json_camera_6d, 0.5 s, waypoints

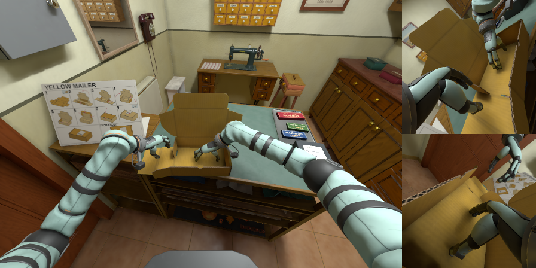R 28 117 671, -2 71 71, -100 -5 1, 81, tips 14 -7 103, 18 89 104, 4 90 105. L -157 70 596, 15 57 81, -59 71 -39, 44, tips 13 -11 105, 18 -68 106, 3 -68 105. Base. Head 0 40. Camera 566, 0 -72 -70
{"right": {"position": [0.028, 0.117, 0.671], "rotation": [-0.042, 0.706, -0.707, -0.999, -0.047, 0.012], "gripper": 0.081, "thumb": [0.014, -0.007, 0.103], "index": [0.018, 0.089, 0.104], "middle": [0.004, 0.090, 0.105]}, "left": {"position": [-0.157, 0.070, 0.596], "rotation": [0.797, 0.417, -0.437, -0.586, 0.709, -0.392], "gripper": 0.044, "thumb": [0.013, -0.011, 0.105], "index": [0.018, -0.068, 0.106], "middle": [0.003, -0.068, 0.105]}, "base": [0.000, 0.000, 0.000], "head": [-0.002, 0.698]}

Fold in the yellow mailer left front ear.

{"right": {"position": [0.030, 0.125, 0.677], "rotation": [-0.037, 0.700, -0.713, -0.999, -0.024, 0.028], "gripper": 0.069, "thumb": [0.012, -0.006, 0.103], "index": [0.018, 0.089, 0.104], "middle": [0.005, 0.081, 0.107]}, "left": {"position": [-0.226, 0.160, 0.552], "rotation": [0.893, 0.250, -0.375, -0.375, 0.873, -0.311], "gripper": 0.056, "thumb": [0.013, -0.003, 0.105], "index": [0.018, -0.075, 0.106], "middle": [0.003, -0.076, 0.105]}, "base": [0.000, 0.000, 0.000], "head": [0.000, 0.697]}
